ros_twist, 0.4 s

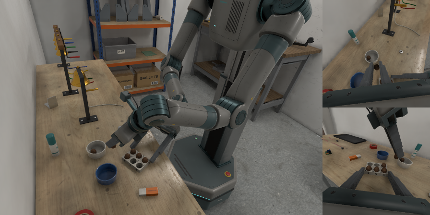R 640 251 19, 82 39 -42, 43 -90 0, 89. L 741 210 78, 34 -50 -80, -82 -57 0, 20. Camera 851 703 584, -42 -70 -57, -88 46 9

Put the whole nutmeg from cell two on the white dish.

right_twist: {linear: {x: 0.000, y: 0.000, z: 0.000}, angular: {x: 0.00, y: 0.00, z: 0.00}}
right_gripper: {position: 0.079}
left_twist: {linear: {x: 0.028, y: -0.028, z: -0.005}, angular: {x: 0.00, y: 0.00, z: 0.00}}
left_gripper: {position: 0.013}
